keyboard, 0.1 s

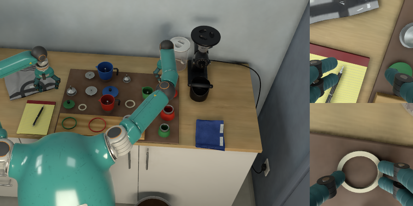R 119 1524 1405, 1 100 0, 99 -1 16, 42, tips 0 -29 145, 12 29 147, -12 29 146. L -477 1443 1240, 0 100 -1, 99 0 16, 60, tips 0 39 146, 12 -38 147, -12 -38 147. Base. Camera 1551, 3 78 63, 100 -4 0

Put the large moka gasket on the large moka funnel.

R> a1 r2 s1 x15
